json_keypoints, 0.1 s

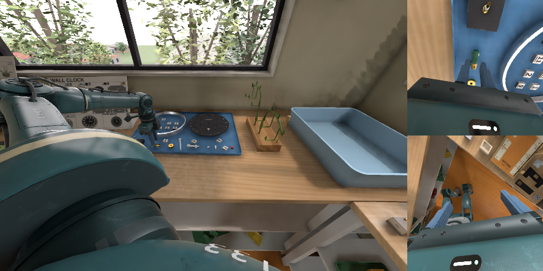R 349 -312 404, 0 0 -100, 0 -100 0, 110. L 293 609 42, 0 -1 -100, 80 60 0, 23. Base. Head 45 38. Camera 90 61 489, 56 56 -62, 71 -71 0
{"right": {"points": [349.3, -312.5, 523.6, 349.3, -247.3, 403.7, 349.3, -377.3, 403.5]}, "left": {"points": [292.3, 610.1, 162.2, 309.7, 622.3, 42.1, 275.6, 596.5, 42.2]}, "base": [0.0, 0.0, 0.000], "head": [0.786, 0.664]}

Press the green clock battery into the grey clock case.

{"right": {"points": [349.4, -312.4, 523.6, 349.4, -247.2, 403.6, 349.4, -377.2, 403.5]}, "left": {"points": [292.4, 609.9, 162.4, 309.8, 622.2, 42.4, 275.6, 596.5, 42.4]}}
